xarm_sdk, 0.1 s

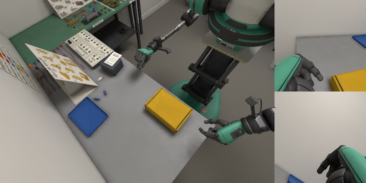R 463 -288 933, 85 14 -50, 49 8 87, 12, tips 15 27 124, 15 65 125, 6 43 74, -10 40 66, -22 39 60. L 514 175 955, 5 -66 -75, -100 -6 -1, 14, tips 15 -26 124, 16 -68 124, 6 -43 74, -10 -40 66, -21 -39 59. Base. Camera 775 129 1559, -26 -42 -87, -72 68 -12
right.set_servo_cartesian([462.7, -288.1, 933.2, 120.0, -0.1, 99.1])
right.set_gripper_position(107)
right.move_thumb(15.0, 26.9, 123.9)
right.move_index(15.3, 64.9, 124.7)
right.move_middle(6.1, 43.2, 74.2)
right.move_ring(-10.4, 40.5, 66.0)
right.move_little(-21.8, 38.8, 59.6)
left.set_servo_cartesian([513.7, 174.8, 955.2, -179.2, -41.7, -87.0])
left.set_gripper_position(126)
left.move_thumb(15.0, -26.1, 123.6)
left.move_index(15.9, -67.6, 124.5)
left.move_middle(6.1, -43.2, 73.5)
left.move_ring(-9.9, -40.1, 65.6)
left.move_little(-21.0, -39.2, 59.0)
base.move(0.0, 0.0, 0.0)

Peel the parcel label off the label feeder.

right.set_servo_cartesian([442.4, -341.4, 932.8, 117.9, -0.3, 101.3])
right.set_gripper_position(130)
right.move_thumb(14.6, 25.8, 124.3)
right.move_index(14.8, 67.7, 124.8)
right.move_middle(5.5, 43.3, 74.1)
right.move_ring(-10.5, 40.6, 66.1)
right.move_little(-21.1, 38.9, 59.1)
left.set_servo_cartesian([513.6, 174.3, 955.2, -179.2, -41.7, -87.0])
left.set_gripper_position(87)
left.move_thumb(14.9, -26.7, 123.2)
left.move_index(15.9, -67.0, 124.2)
left.move_middle(6.1, -43.2, 73.0)
left.move_ring(-9.9, -40.1, 65.4)
left.move_little(-20.9, -39.8, 59.0)
